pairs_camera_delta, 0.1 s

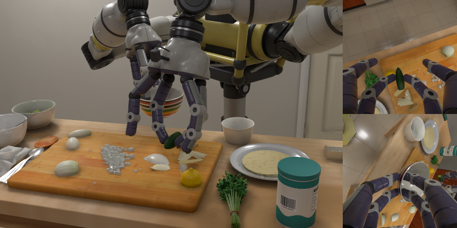R -57 -68 1347, 23 96 -18, 26 -24 -93, 2, tips 30 -13 234, 29 15 234, -29 13 234, -29 -14 234. L -14 53 996, -20 98 3, -79 -18 58, 146, tips 29 86 235, 29 -85 235, -29 -24 236, -29 24 236. Camera 558, -4 -93 -36

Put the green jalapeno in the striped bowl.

R: position x=+0 y=-1 z=+0 rotation rx=-0.3 ry=+0.0 rz=-0.1 grip=-2 thumb thumb_x=-1 thumb_y=+19 thumb_z=-9 index index_x=+1 index_y=-29 index_z=-15 middle middle_x=+1 middle_y=-25 middle_z=-11 ring ring_x=+1 ring_y=+26 ring_z=-12 | L: position x=+0 y=-19 z=+14 rotation rx=+1.1 ry=+8.0 rz=+2.9 grip=+1 thumb thumb_x=+0 thumb_y=+0 thumb_z=+0 index index_x=+0 index_y=+0 index_z=+0 middle middle_x=+0 middle_y=+11 middle_z=-4 ring ring_x=+0 ring_y=-11 ring_z=-4
